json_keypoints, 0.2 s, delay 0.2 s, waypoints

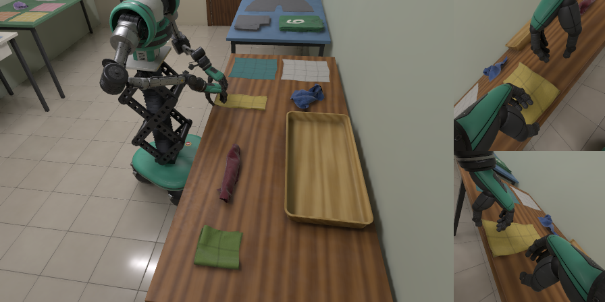R 380 -194 848, 16 12 -98, 79 58 20, 33, tips 15 23 124, 21 71 125, 4 71 125, -13 71 122, -28 73 109. L 354 -48 815, 4 -3 -100, -94 33 -5, 39, tips 15 -20 124, 21 -74 126, 4 -74 125, -13 -74 121, -28 -76 109. Base. Camera 644 -1498 1680, -13 74 -66, 99 14 -3
{"right": {"points": [360.8, -208.5, 965.3, 358.8, -209.3, 842.4, 400.6, -178.6, 852.9], "thumb": [15.0, 23.2, 124.3], "index": [20.9, 71.0, 125.3], "middle": [3.9, 71.1, 125.2], "ring": [-12.9, 70.9, 122.0], "little": [-27.9, 72.9, 109.2]}, "left": {"points": [349.1, -43.6, 934.6, 326.1, -37.9, 813.3, 381.4, -57.6, 816.1], "thumb": [14.7, -19.8, 124.4], "index": [21.2, -73.6, 125.6], "middle": [4.5, -73.7, 125.3], "ring": [-12.7, -74.2, 121.5], "little": [-28.0, -76.2, 109.2]}, "base": [0.0, 0.0, 0.000]}

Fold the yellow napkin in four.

{"right": {"points": [339.8, -154.4, 945.7, 336.9, -156.0, 823.0, 379.2, -127.3, 832.6], "thumb": [15.1, 23.0, 124.3], "index": [20.9, 70.6, 125.3], "middle": [4.0, 71.1, 125.2], "ring": [-12.9, 71.7, 122.0], "little": [-27.8, 72.7, 109.1]}, "left": {"points": [337.2, -4.8, 932.5, 329.9, -1.3, 809.4, 376.9, -32.2, 819.0], "thumb": [14.7, -20.4, 124.4], "index": [21.2, -73.9, 125.6], "middle": [4.5, -74.1, 125.3], "ring": [-12.8, -74.1, 121.5], "little": [-27.9, -76.0, 109.2]}, "base": [-0.1, -0.4, 0.000]}
